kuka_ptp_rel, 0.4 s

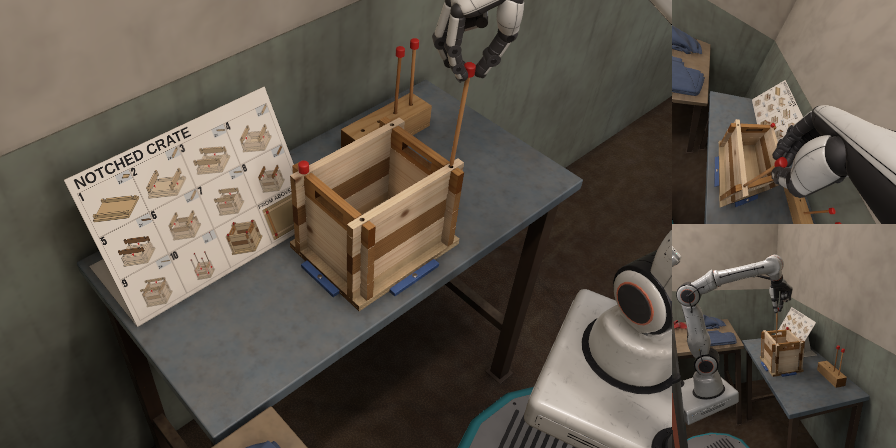R joints 31 -16 91 3 101 -90, 459 -80 1229, 5 2 -100, 86 51 5, 10, tips 21 50 176, 34 82 178, 9 81 178, -14 61 79, -31 59 72. Torso joints 401. Base. Camera 133 920 1925, 35 -60 -72, -87 -50 0

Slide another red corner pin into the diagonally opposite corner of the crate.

PTP_REL {A1 0.03, A2 -0.40, A3 1.46, A4 0.60, A5 -1.16, A6 -0.11}
GRIP(0.0)
